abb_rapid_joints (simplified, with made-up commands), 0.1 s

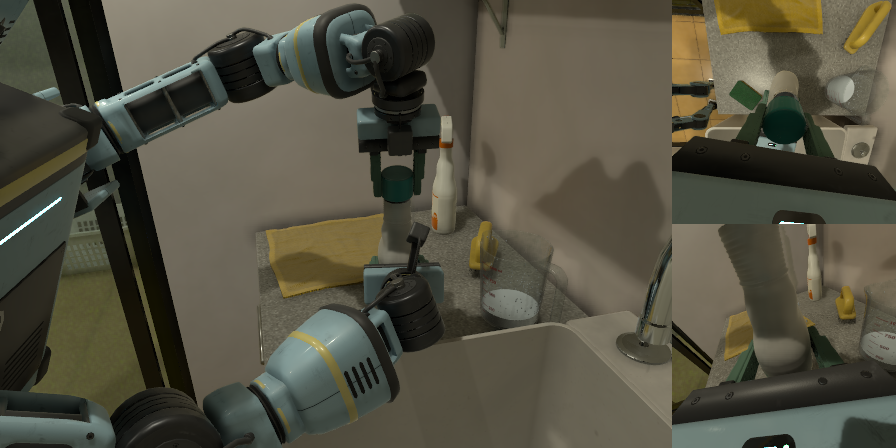R joints 78 -16 -35 47 -93 55 -71, 587 236 152, 4 98 -21, 100 -4 0, 64. L joints 136 29 -99 76 -82 103 133, 586 232 287, 1 21 -98, 100 -2 0, 48. Torso joints 411. Camera 510 -467 555, -3 91 -42, 100 0 -6
T_ROB_R: MoveAbsJ [78.3,-16.0,-35.0,46.8,-92.8,54.8,-70.7], v10, fine, tool0;
T_ROB_R: g_MoveTo 63.6;
T_ROB_L: MoveAbsJ [136.0,29.2,-99.1,75.7,-82.4,103.1,133.3], v10, fine, tool0;
T_ROB_L: g_MoveTo 48.5;
Set_torso [410.7];

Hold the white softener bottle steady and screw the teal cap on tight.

T_ROB_R: MoveAbsJ [78.4,-16.0,-35.1,47.1,-93.0,54.8,-70.3], v20, fine, tool0;
T_ROB_R: g_MoveTo 59.0;
T_ROB_L: MoveAbsJ [136.9,29.6,-101.0,76.3,-81.4,101.8,133.3], v80, fine, tool0;
T_ROB_L: g_MoveTo 44.8;
